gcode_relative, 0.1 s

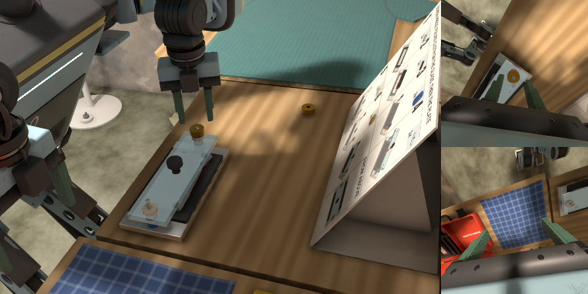R 359 -261 192, 0 0 -100, 0 100 0, 110. L 360 154 98, 0 0 -100, 89 46 0, 44. Camera 799 -549 635, -39 70 -60, 90 42 -9

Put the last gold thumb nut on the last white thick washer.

T2 G91 G1 X4.3 Y5.2 Z0.9 A0.0 B0.0 C4.3 S44.0
